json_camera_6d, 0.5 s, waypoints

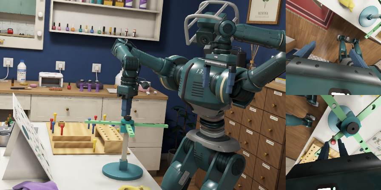R -71 76 1611, -10 98 17, -37 12 -92, 28. L 265 -29 1368, -10 98 18, -54 -20 82, 110. Base. Camera 603, 10 -98 -17
{"right": {"position": [-0.071, 0.076, 1.611], "rotation": [0.923, 0.154, -0.352, -0.371, 0.119, -0.921], "gripper": 0.028}, "left": {"position": [0.265, -0.029, 1.368], "rotation": [-0.839, 0.013, -0.544, -0.535, -0.200, 0.821], "gripper": 0.110}, "base": [0.000, 0.000, 0.000]}

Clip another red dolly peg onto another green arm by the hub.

{"right": {"position": [-0.114, 0.045, 1.652], "rotation": [0.932, 0.152, -0.328, -0.347, 0.122, -0.930], "gripper": 0.031}, "left": {"position": [0.265, -0.029, 1.369], "rotation": [-0.839, 0.013, -0.544, -0.535, -0.200, 0.821], "gripper": 0.110}, "base": [0.000, 0.000, 0.000]}
